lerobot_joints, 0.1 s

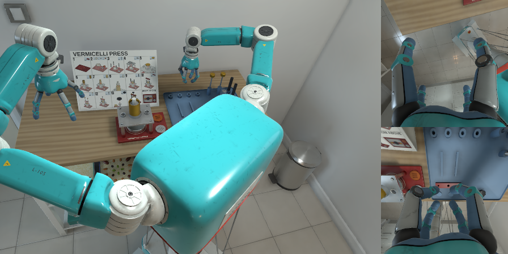R joints 89 85 -87 108 -77 80 26, 429 -383 242, 0 0 -100, -97 -23 0, 31, tips 0 -22 123, 23 0 123, 0 23 123, -23 0 123. L joints 98 57 -60 93 -72 109 -28, 449 207 410, 0 0 -100, 0 -100 0, 126, tips 0 73 123, 73 0 123, 0 -73 123, -73 0 123. Torso joints 484. Base. Camera -186 401 973, 39 -56 -73, -73 -67 12
{"right_j1.pos": 89.1, "right_j2.pos": 84.9, "right_j3.pos": -87.4, "right_j4.pos": 108.0, "right_j5.pos": -77.2, "right_j6.pos": 80.1, "right_j7.pos": 26.2, "right_grip.pos": 25, "right_thumb_x.pos": 0.0, "right_thumb_y.pos": -22.3, "right_thumb_z.pos": 123.0, "right_index_x.pos": 22.7, "right_index_y.pos": 0.0, "right_index_z.pos": 123.2, "right_middle_x.pos": 0.0, "right_middle_y.pos": 22.6, "right_middle_z.pos": 123.3, "right_ring_x.pos": -22.7, "right_ring_y.pos": 0.0, "right_ring_z.pos": 123.0, "left_j1.pos": 98.0, "left_j2.pos": 56.6, "left_j3.pos": -60.0, "left_j4.pos": 92.7, "left_j5.pos": -71.7, "left_j6.pos": 109.2, "left_j7.pos": -27.9, "left_grip.pos": 100, "left_thumb_x.pos": 0.0, "left_thumb_y.pos": 72.7, "left_thumb_z.pos": 123.1, "left_index_x.pos": 72.8, "left_index_y.pos": 0.0, "left_index_z.pos": 123.1, "left_middle_x.pos": 0.0, "left_middle_y.pos": -72.8, "left_middle_z.pos": 123.1, "left_ring_x.pos": -72.8, "left_ring_y.pos": 0.0, "left_ring_z.pos": 123.1, "t1.pos": 484.0, "forward.pos": 0.0, "left.pos": 0.0, "turn_left.pos": 0.0}

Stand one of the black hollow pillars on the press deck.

{"right_j1.pos": 85.9, "right_j2.pos": 91.9, "right_j3.pos": -87.5, "right_j4.pos": 107.9, "right_j5.pos": -77.5, "right_j6.pos": 79.1, "right_j7.pos": 18.5, "right_grip.pos": 25, "right_thumb_x.pos": 0.0, "right_thumb_y.pos": -21.8, "right_thumb_z.pos": 123.0, "right_index_x.pos": 22.8, "right_index_y.pos": 0.0, "right_index_z.pos": 123.1, "right_middle_x.pos": 0.0, "right_middle_y.pos": 22.8, "right_middle_z.pos": 123.2, "right_ring_x.pos": -22.5, "right_ring_y.pos": 0.0, "right_ring_z.pos": 123.0, "left_j1.pos": 98.0, "left_j2.pos": 56.6, "left_j3.pos": -60.0, "left_j4.pos": 92.7, "left_j5.pos": -71.7, "left_j6.pos": 109.2, "left_j7.pos": -27.9, "left_grip.pos": 100, "left_thumb_x.pos": 0.0, "left_thumb_y.pos": 72.7, "left_thumb_z.pos": 123.1, "left_index_x.pos": 72.8, "left_index_y.pos": 0.0, "left_index_z.pos": 123.1, "left_middle_x.pos": 0.0, "left_middle_y.pos": -72.8, "left_middle_z.pos": 123.1, "left_ring_x.pos": -72.8, "left_ring_y.pos": 0.0, "left_ring_z.pos": 123.1, "t1.pos": 484.0, "forward.pos": 0.2, "left.pos": 0.0, "turn_left.pos": 0.0}
